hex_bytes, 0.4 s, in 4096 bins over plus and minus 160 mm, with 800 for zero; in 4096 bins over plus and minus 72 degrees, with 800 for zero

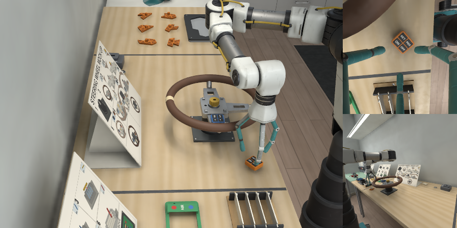R 290 878 1038, 0 100 0, 84 0 -54, 68, tips 0 -41 200, 35 20 200, -35 21 200. Base. Camera 957, 1 58 82, 100 -2 0

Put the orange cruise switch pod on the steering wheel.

8317EA8B17FD7FF82A9B2800800800800800800800800800800800800
